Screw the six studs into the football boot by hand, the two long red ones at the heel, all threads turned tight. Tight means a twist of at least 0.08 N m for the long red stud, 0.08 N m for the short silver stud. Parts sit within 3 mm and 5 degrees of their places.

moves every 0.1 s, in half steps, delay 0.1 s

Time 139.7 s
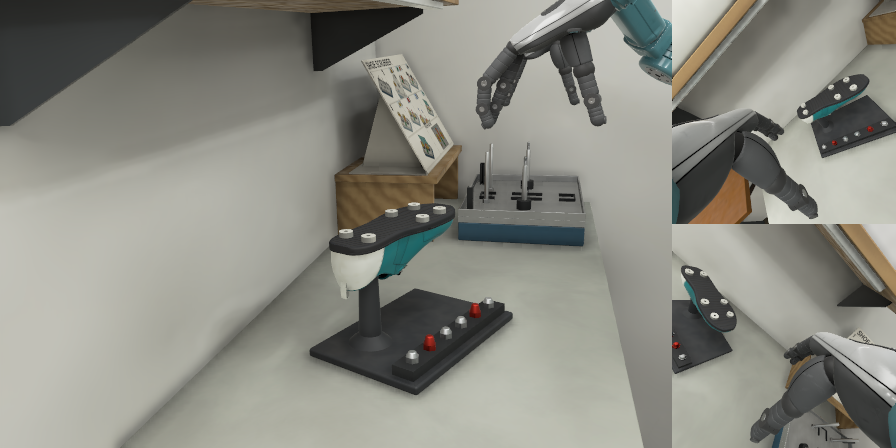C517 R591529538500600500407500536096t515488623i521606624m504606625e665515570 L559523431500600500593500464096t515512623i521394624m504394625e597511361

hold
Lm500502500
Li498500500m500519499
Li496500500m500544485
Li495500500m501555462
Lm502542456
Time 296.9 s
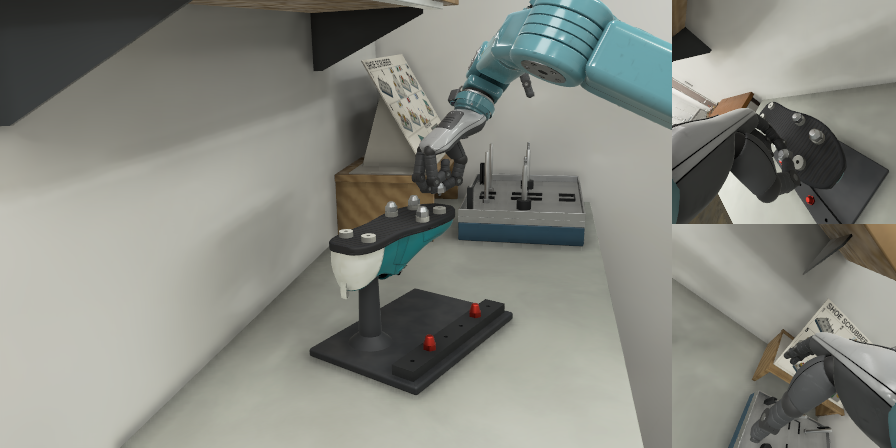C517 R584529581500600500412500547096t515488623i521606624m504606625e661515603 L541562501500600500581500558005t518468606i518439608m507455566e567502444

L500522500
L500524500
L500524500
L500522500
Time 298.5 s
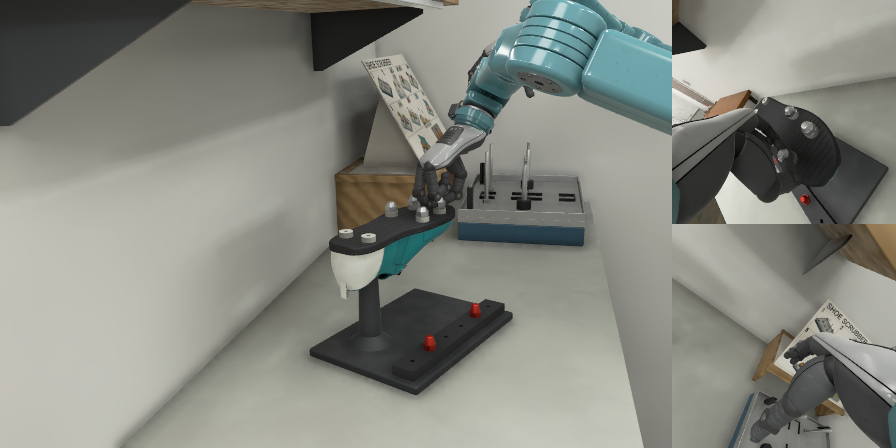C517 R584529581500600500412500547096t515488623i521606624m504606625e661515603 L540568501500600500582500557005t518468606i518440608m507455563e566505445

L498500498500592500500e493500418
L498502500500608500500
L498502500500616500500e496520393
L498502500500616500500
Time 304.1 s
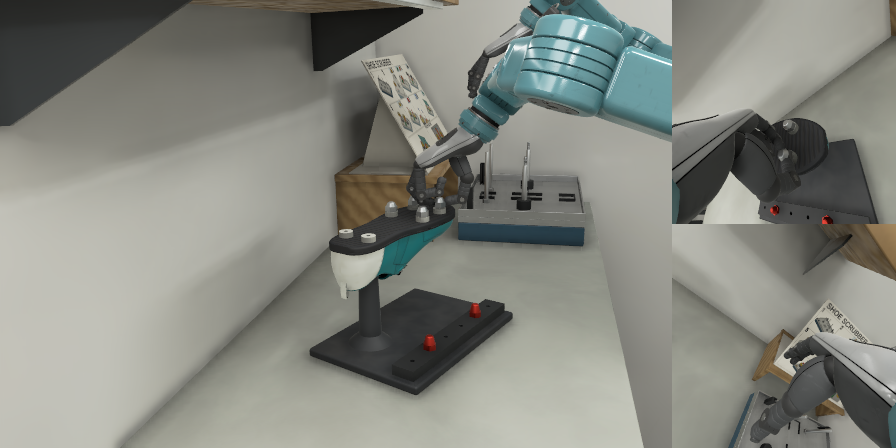C517 R584529581500600500412500547096t515488623i521606624m504606625e661515603 L540568501500600499597499477006t518469606i518439607m507457569e563510425

L496502503502610500500m500500497e506534426
L496502503500604500500
L498502502500598500500m500500497
L498502502502594500500t501497498i501504498m500500498
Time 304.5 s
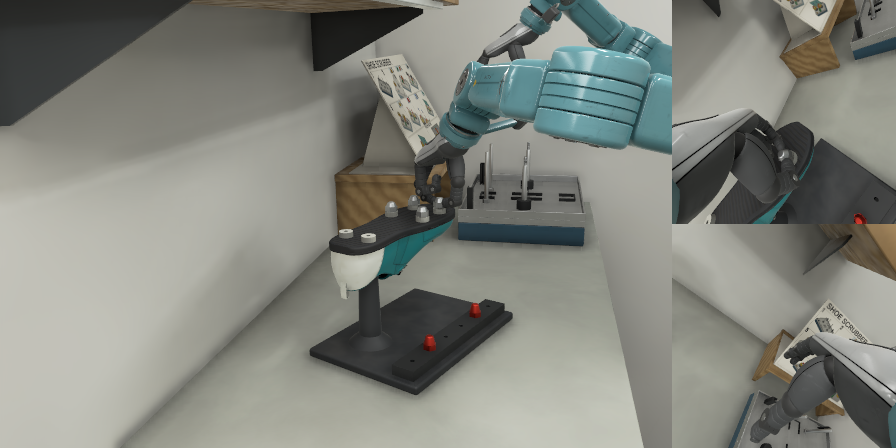C517 R584529581500600500412500547096t515488623i521606624m504606625e661515603 L540568501500600499553499415005t517468606i518439608m507457566e564517410

L498502502502594500500t500499500i500501500m500500501
L498500502502582500500t500501500i500499500
L498500502502518498500t500502500i500499500e497502507
L498498500500448498500t500503500i500498500
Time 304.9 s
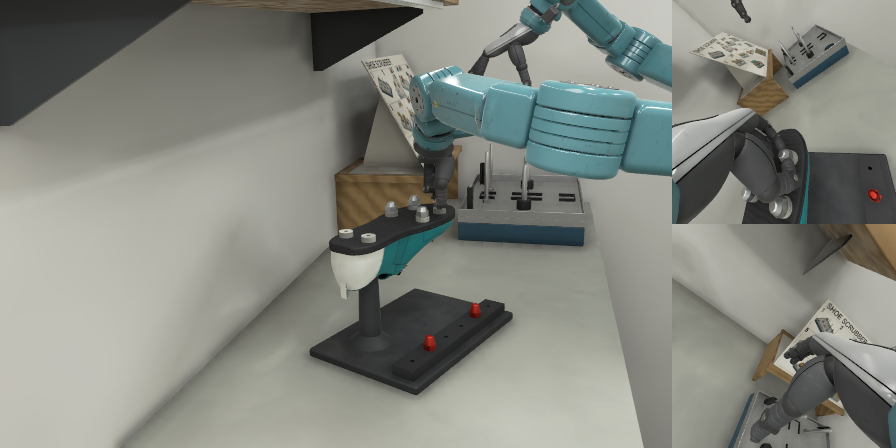C517 R584529581500600500412500547096t515488623i521606624m504606625e661515603 L540568502500600500498500400006t518469606i518438608m507457566e562524410

L500496498500412500500t499503500i499497500
L502496498500406500500t499505500i499494500m500500502
L502498498500404500500t499503500m500500505
L502498500500398500500m500500506e495478540
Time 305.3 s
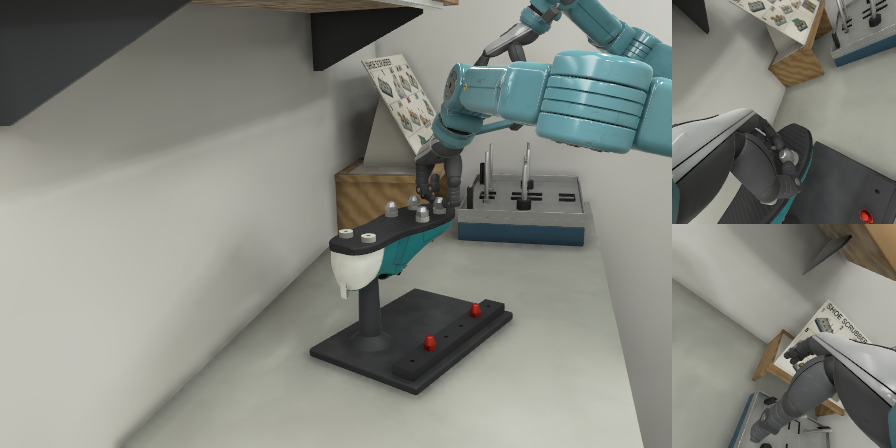C517 R584529581500600500412500547096t515488623i521606624m504606625e661515603 L540568501500600499554499416013t517474606i517434608m507457567e564518408

L502500500500392500500
L500502500500386500500m499500503
L500502500500384500500t501495500i501505500m499500502e496470598
L502502500500382502500
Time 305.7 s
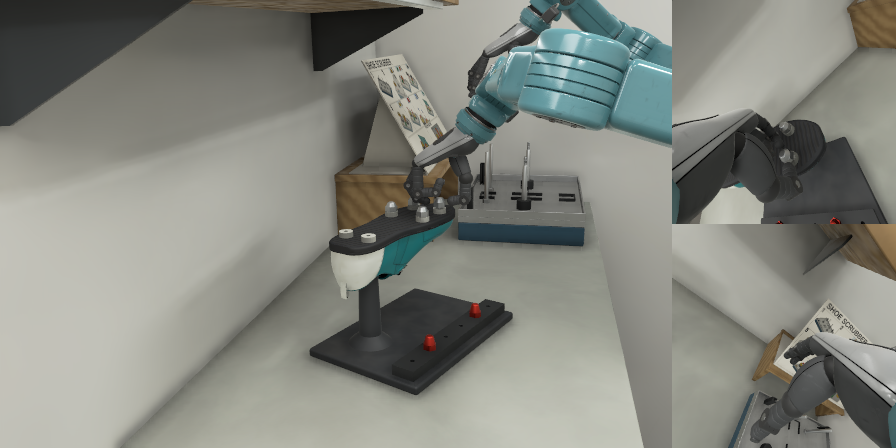C517 R584529581500600500412500547096t515488623i521606624m504606625e661515603 L540568501501600500598499478015t517474606i517432608m506457573e562513419

L504502499500388502500i500505500
L504504501498402500500t500502500i500501500e511486592
L502502502498426498500t500500499i500502499m500500499e515482570
L502500502500460500500t500497498i501504498m500500497
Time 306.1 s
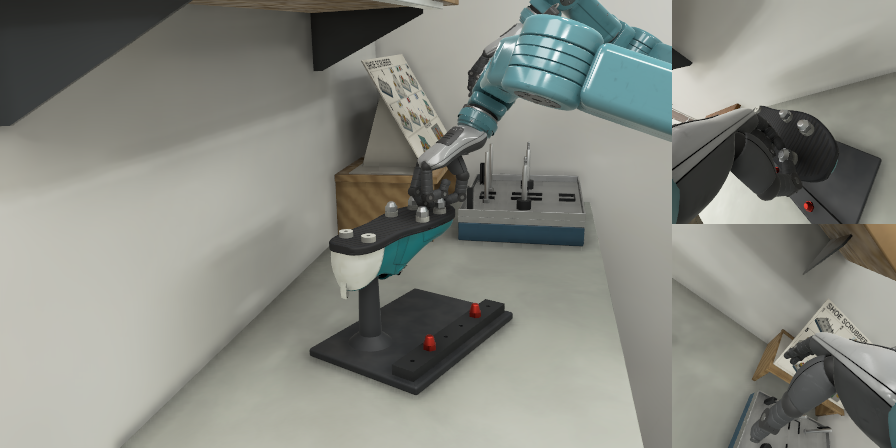C517 R584529581500600500412500547096t515488623i521606624m504606625e661515603 L540568501500600500587500550010t518471606i518436608m506457574e563509439

Lt500495498i501506497
Lt501495499m501500497
Li500505498m501500497
L500500500500502498500t500496499i500504499m500500497
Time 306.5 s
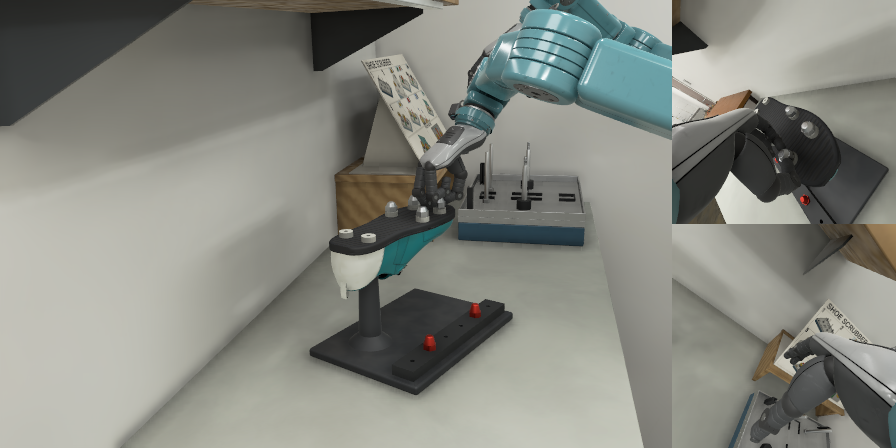C517 R584529581500600500412500547096t515488623i521606624m504606625e661515603 L541568501500600500581500559005t518469605i518439607m506457570e565508444

L498502500500528498500t500496499i501505499m500500497e500492480
L498502498500562500500t500495498i501506498m500500497
L498502498500590500500m500500497
L496502499500608500500e493510400
